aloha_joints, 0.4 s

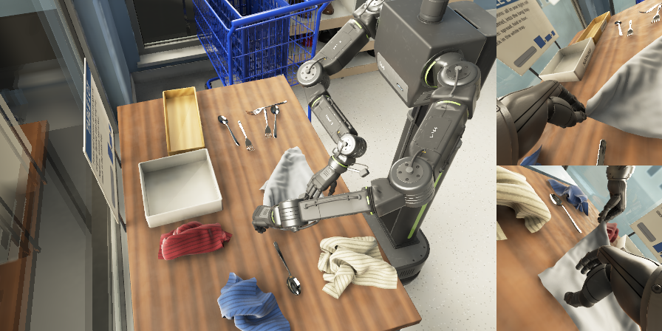R joints 56 -6 -102 88 18 -80 90, 387 177 849, 0 1 -100, 96 27 1, 44, tips 13 11 104, 17 68 105, 3 67 105, -11 68 102, -23 69 91. L joints 68 46 -90 64 118 -42 -43, 596 250 887, -11 -13 -98, -71 70 -1, 0, tips 12 -38 104, 18 -42 106, 3 -37 105, -10 -38 103, -23 -39 92. Torso joints 797. Base. Camera 789 919 1906, -14 -66 -74, -97 24 -3
[1.186, 0.798, -1.576, 1.110, 2.066, -0.734, -0.755, 0.00, 0.012, -0.038, 0.104, 0.018, -0.042, 0.106, 0.003, -0.037, 0.105, -0.010, -0.038, 0.103, -0.023, -0.039, 0.092, 0.970, -0.101, -1.772, 1.530, 0.312, -1.393, 1.566, 0.55, 0.013, 0.011, 0.104, 0.017, 0.068, 0.105, 0.003, 0.067, 0.105, -0.011, 0.068, 0.102, -0.023, 0.069, 0.091, 0.797, 0.000, 0.000, 0.000]

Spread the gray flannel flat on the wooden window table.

[1.187, 0.798, -1.577, 1.110, 2.065, -0.736, -0.753, 0.00, 0.017, -0.067, 0.086, 0.016, -0.023, 0.096, 0.004, -0.029, 0.100, -0.010, -0.039, 0.103, -0.023, -0.040, 0.092, 0.823, -0.154, -1.694, 1.374, 0.177, -1.348, 1.476, 0.55, 0.013, 0.011, 0.104, 0.018, 0.067, 0.105, 0.003, 0.067, 0.105, -0.010, 0.069, 0.102, -0.023, 0.070, 0.092, 0.796, 0.000, 0.000, 0.000]
